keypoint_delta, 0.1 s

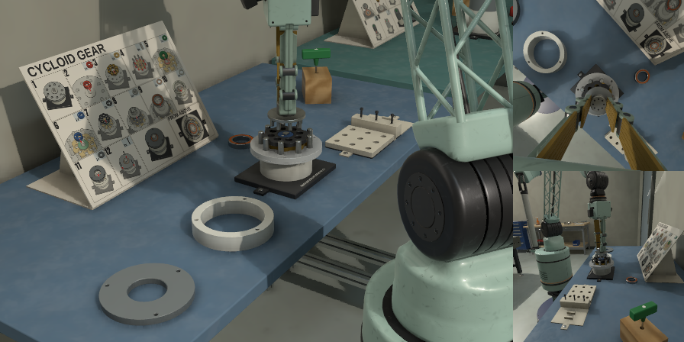R 52 481 1324, 0 100 2, -7 -2 100, 39. Base. Camera 653, -1 44 90, 100 2 0

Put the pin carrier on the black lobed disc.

R500508499497499534503501458 B500500500
